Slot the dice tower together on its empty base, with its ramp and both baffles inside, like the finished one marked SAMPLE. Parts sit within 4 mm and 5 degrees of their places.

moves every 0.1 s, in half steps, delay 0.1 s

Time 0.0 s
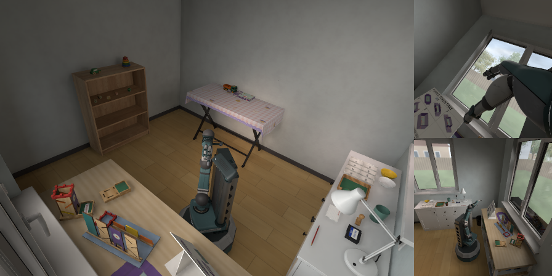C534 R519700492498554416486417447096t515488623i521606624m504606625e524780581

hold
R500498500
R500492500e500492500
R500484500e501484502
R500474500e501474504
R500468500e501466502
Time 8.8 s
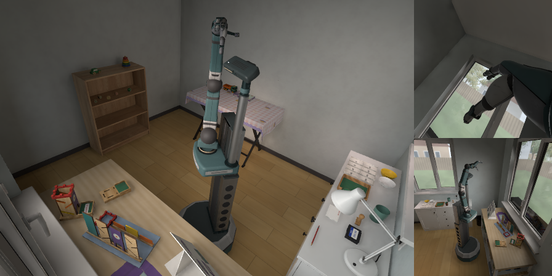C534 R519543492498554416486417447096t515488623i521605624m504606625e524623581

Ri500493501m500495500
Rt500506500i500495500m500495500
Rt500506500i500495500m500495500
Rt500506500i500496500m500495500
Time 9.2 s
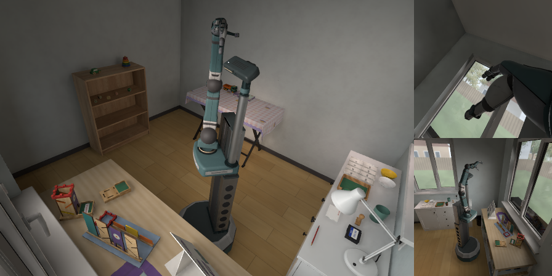C534 R519544491497555416486417446087t515496624i521597626m504599625e524623581

Rt500506500i500495500m500495500
Rt500506500i500495500m500495500
Rt500506500i500496500m500495500
Rt500506500i500496500m500495500
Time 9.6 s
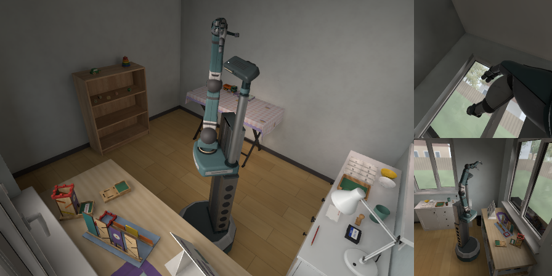C534 R519544491497555416486417446074t515503624i521591625m504593625e524623581

Rt500506500i500495500m500495500
Rt500505500m500495500
Rt500505500i500495500m500495500
Rt500505500i500495500m500495500
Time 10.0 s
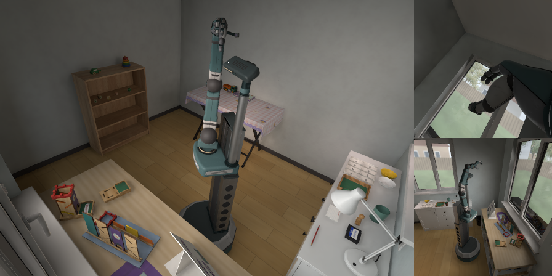C534 R519544491497555416486417446062t515509624i521586625m504587625e524623581

Rt500504500i500495500m500495500
Rt500504500i500495500m500495500
Rt500504500i500495500m500495500
Rt500504500i500495500m500495500
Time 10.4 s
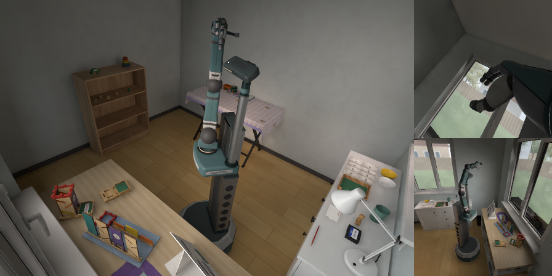C534 R519544491497555416486417446051t515514624i521580625m504581625e524623581

Rt500503500i500495500m500495500
Rt500504500i500495500m500495500
Ri500495500m500495500
Rt500504500i500495500m500495500
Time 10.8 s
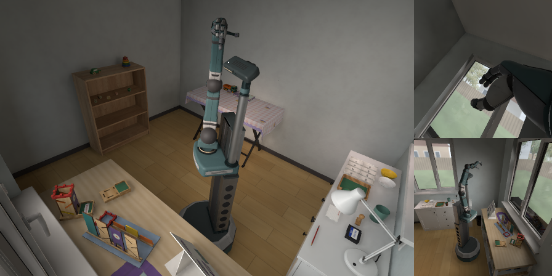C534 R519544491497555416486417446040t515519624i521573625m504575625e524623581

Rt500504500i500495500m500495500
Rt500504500i500495500m500495500
Rt500504500i500495500m500495500
Rt500504500i500494500m500495500
